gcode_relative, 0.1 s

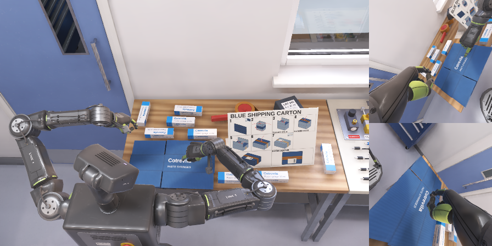R 436 -250 935, 31 -6 -95, 12 99 -2, 0, tips 33 78 94, 29 110 121, 6 40 64, -10 38 59, -22 37 54. L 394 42 1176, -9 14 -99, -88 46 15, 0, tips 33 -78 95, 29 -110 121, 5 -40 64, -10 -38 59, -22 -38 55. Base. Camera -437 -349 2331, 61 10 -79, 7 -100 -7

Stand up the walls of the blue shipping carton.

T1 G91 G1 X1.3 Y-25.2 Z-1.5 A-3.5 B3.5 C-1.3 S0.1
T2 G91 G1 X6.4 Y12.8 Z-23.2 A1.0 B1.3 C-5.1 S0.0
